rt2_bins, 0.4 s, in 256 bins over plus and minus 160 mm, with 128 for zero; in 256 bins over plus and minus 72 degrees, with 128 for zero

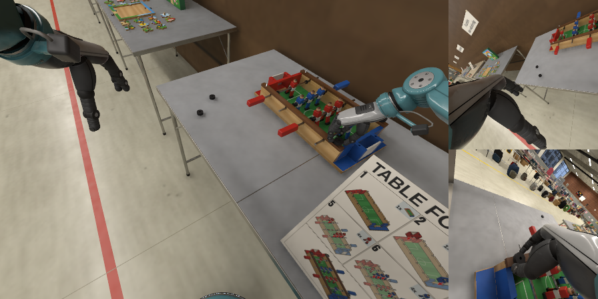R 597 -308 98, 1 0 -100, 23 97 0, 14, tips 15 26 124, 15 67 125, 6 44 74. L 448 244 319, -3 0 -100, -100 0 3, 96, tips 15 12 123, 21 -106 124, 4 -106 125. Base. Camera 161 6 554, 63 5 -77, 8 -100 0

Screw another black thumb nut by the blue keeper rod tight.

0 128 128 128 128 128 128 255 130 149 120 132 105 119 128 129 126 128 128 128 128 128 128 0 128 128 128 128 128 128 128 128 128 128 128 128
